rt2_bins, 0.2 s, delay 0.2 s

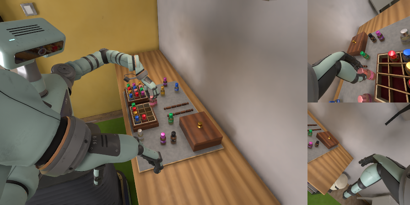R 336 -408 419, 0 0 -100, 100 0 0, 81, tips 13 -10 103, 18 89 104, 3 90 105. L 500 134 141, 0 0 -100, -71 71 0, 16, tips 12 -25 105, 18 -54 105, 3 -54 106. Base. Camera 361 -557 685, 16 75 -64, 96 -27 -7

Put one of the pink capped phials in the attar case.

0 128 128 128 128 128 128 0 128 128 128 128 128 128 128 128 128 110 119 126 128 129 137 252 128 128 128 128 128 128 128 128 128 128 128 128
